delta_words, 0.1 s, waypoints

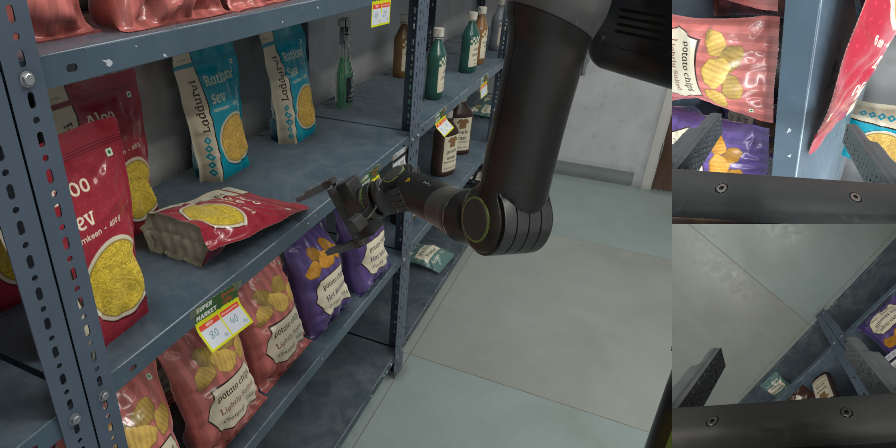R 527 299 1361, 0 100 0, -95 0 -30, 110. L -33 519 1002, -75 54 38, -48 -84 25, 110. Camera 1398, 0 46 89, 100 -1 0

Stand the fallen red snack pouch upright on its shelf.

R right 0 L left 44 down 13 away 28 tipnear 1 cw 1
